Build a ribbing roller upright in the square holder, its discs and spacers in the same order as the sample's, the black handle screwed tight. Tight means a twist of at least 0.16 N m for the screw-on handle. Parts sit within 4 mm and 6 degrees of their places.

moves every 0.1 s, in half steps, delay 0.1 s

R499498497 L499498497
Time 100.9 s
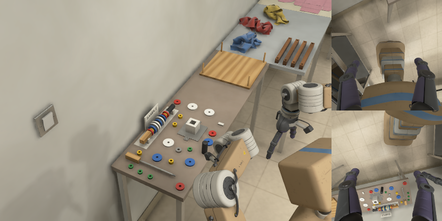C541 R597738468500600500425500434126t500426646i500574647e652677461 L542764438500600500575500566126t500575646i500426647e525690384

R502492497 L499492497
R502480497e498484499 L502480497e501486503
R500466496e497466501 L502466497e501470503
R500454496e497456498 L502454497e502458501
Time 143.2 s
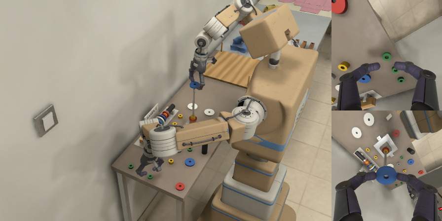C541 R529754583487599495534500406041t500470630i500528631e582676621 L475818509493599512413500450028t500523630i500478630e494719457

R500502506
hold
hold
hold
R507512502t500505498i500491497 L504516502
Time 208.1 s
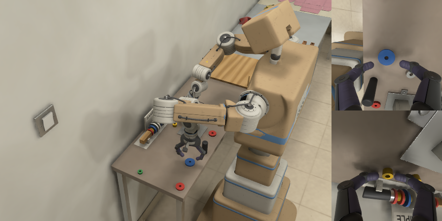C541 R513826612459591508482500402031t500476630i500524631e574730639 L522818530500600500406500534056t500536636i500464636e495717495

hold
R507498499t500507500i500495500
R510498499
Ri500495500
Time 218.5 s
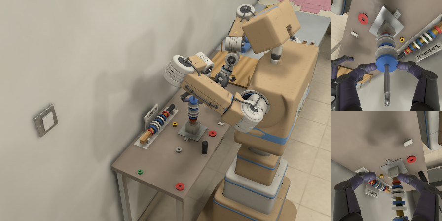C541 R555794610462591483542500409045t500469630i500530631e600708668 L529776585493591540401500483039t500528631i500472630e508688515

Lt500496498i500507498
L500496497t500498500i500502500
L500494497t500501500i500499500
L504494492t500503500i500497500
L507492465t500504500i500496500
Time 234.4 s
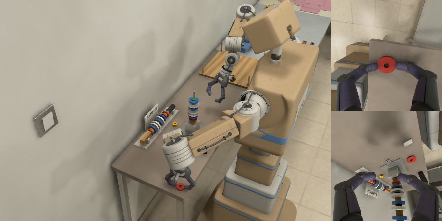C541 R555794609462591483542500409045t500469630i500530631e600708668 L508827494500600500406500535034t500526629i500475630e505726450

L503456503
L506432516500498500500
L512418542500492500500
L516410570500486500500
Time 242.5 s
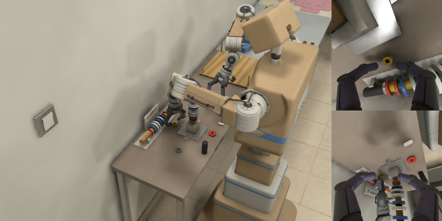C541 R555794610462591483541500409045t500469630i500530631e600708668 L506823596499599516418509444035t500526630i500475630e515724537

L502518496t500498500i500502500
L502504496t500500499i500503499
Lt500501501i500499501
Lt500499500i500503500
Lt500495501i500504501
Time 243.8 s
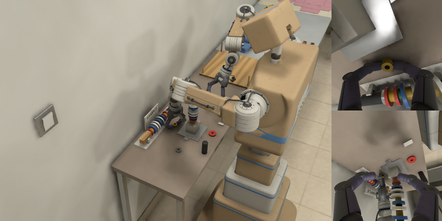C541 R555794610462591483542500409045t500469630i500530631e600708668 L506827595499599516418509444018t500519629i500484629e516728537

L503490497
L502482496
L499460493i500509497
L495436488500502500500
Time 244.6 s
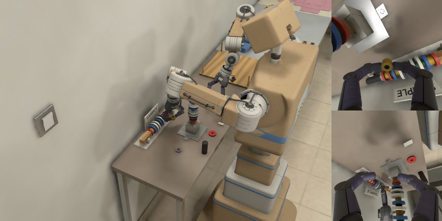C541 R555794610461591482542500409045t500469630i500530631e600708668 L503806588499599516414507449017t500518630i500484630e509714529

L472394432497518503500
L481388443496520501500
L501384470496520501500
L524380501497522503500
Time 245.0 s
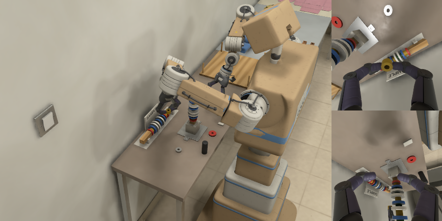C541 R555794609462591483542500409045t500469630i500530631e600708668 L498784576498599515408504460017t500518630i500484630e504697514

L541386528497520503500
L553394545497520503500
L560398554497518503500
L565410550497516503500
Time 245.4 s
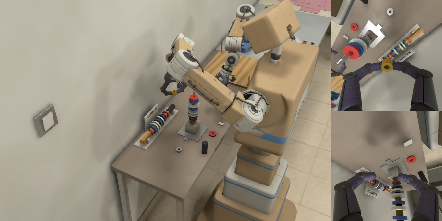C541 R555794610462591483542500409045t500469630i500530631e600708668 L507760582498599514403502475017t500518630i500484630e512683517

L578446528498514501500
L588484502501510502500e522482508
L571508485
L546516480
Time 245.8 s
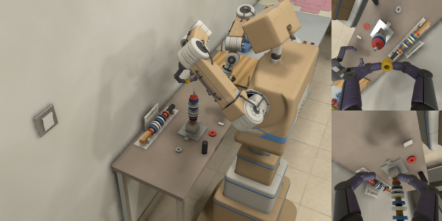C541 R556794610462591482542500409045t500469630i500530631e600708668 L523752587497599514401499483017t500518630i500484630e522676523

L527514485
L518510490499500498500
L512504493
L508502494
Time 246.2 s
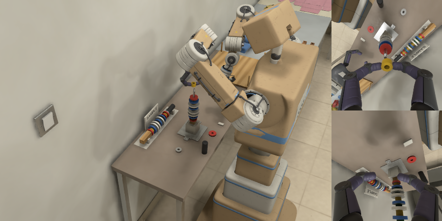C541 R555794610462591483542500409045t500469630i500530631e600708668 L529755585497599514401500483017t500518630i500484630e521676522

hold
hold
hold
L502512496
L502528496
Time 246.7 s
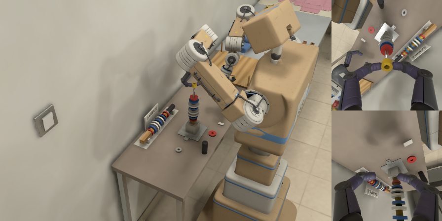C541 R555794610462591483542500409045t500469630i500530631e600708668 L529755585498599514401500483017t500518630i500484630e520677522

L502538496
L502542496
L502550496
L502550496
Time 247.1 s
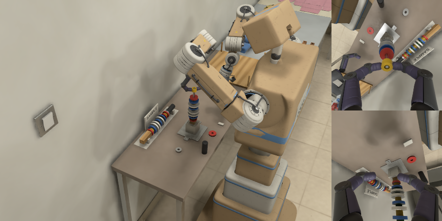C541 R555794610462591483542500409045t500469630i500530631e600708668 L529763585498599513401500483017t500518630i500484630e518681523

L500532497
hold
L503500497
hold
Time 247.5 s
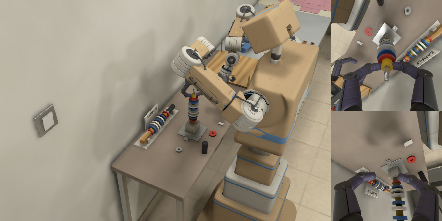C541 R555794610462591483542500409045t500469630i500530631e600708668 L529770585498599513401500483017t500518630i500484630e516685525

hold
L500496497t500496498i500507497
L500494497t500498499i500503499
Lt500501500i500499500
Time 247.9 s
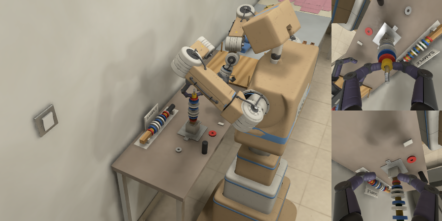C541 R555794610462591483542500409045t500469630i500530631e600708668 L529770585498599514401500483017t500518630i500484630e516685525

R501500492502502499500 L502494490t500503500i500497500
R500512469502512493500 L506492469t500505501i500495500
R497526440504522486500 L508494447t500509500i500491500
R494540409508532478500 L504506427500498500500t500506500i500493500
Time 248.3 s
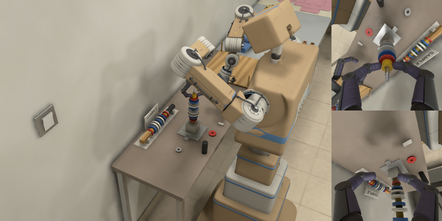C541 R555795607463592484538500408045t500469630i500530631e595708664 L530769582497599514401500483023t500521630i500481631e515685523

R494550390509540474500 L496522420500494500500t500503500i500496500e468506449
R495560385507542471500 L478550427499486498500e463526455
R497562396504540473500 L464574441499480498500t500499500e461548465
R499554436502526483500 L455588452500478500500e461564472
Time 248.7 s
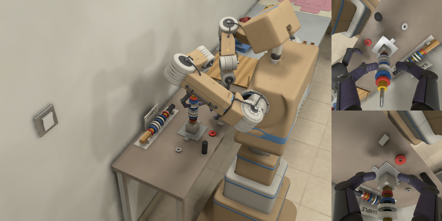C541 R554806587478598497512500401045t500469630i500530631e572712634 L528775567497599514402500478035t500527630i500475631e508686512

R501540473501510494500 L453590456498478501500e464566473
R504528492 L454592457498478501500e469566472
R503518495498502501500 L453594456500478500500
R503510497 L457592458501480502500
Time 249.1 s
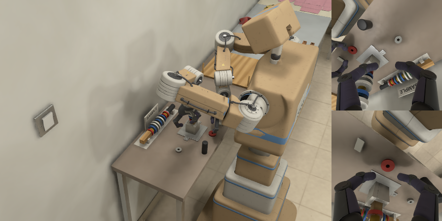C541 R554816578486599501500501400045t500469630i500530631e568720622 L517795557495599513407500462035t500526630i500475631e500700506

R502504499 L464588463500482503500
R503500500500500500500 L478566480
L492546491501496502500
L502524499501498502500
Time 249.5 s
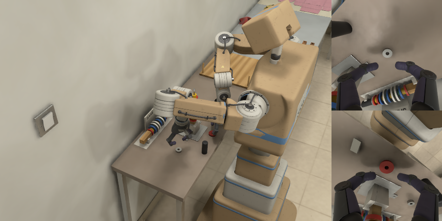C541 R554818577486599501499500400045t500469630i500530631e568721622 L509814550494599512412500452035t500526630i500475631e496714501

L502514499
L501508502
L501504502
hold
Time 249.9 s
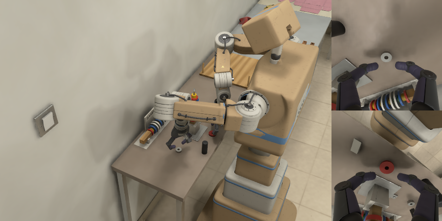C541 R554818577486599501499500400045t500469630i500530631e568721622 L509818549493599512413500451035t500526630i500475631e496718501

hold
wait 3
R503498503 L503496503
hold
R504498502 L504496502
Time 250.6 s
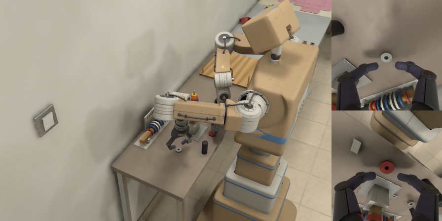C541 R554818577486599501499500400045t500469630i500530631e568721622 L509818550493599512413500451035t500526630i500475631e496718501

hold
hold
R502518499
R502536499
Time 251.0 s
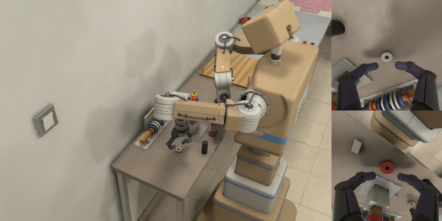C541 R554819577486599501499500400045t500469630i500530631e568721622 L509818550493599512413500451035t500526630i500475631e496718501

R502540499
R502534499e505542503
R503520500e506534511
R504506502
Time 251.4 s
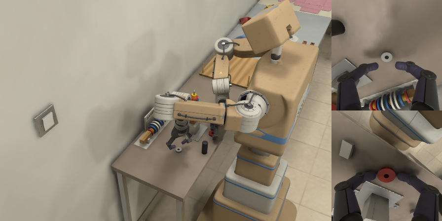C541 R554827577486599500499500400044t500469630i500530630e568729621 L509818550493599512413500451035t500526630i500475631e496718501

hold
hold
Rt500506501i500496501
hold
R504500502i500496501
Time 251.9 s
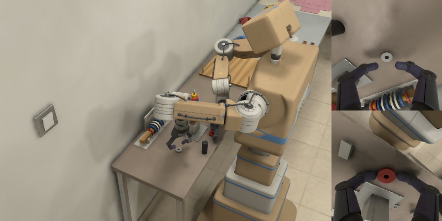C541 R554827577486599500499500400040t500472630i500529630e569730622 L509818550493599512413500451035t500526630i500475631e496718501

Rt500503500i500496501
Rt500498500i500499500
Rt500500499i500496499
Rt500501499i500495499
Rt500503499
R504492502
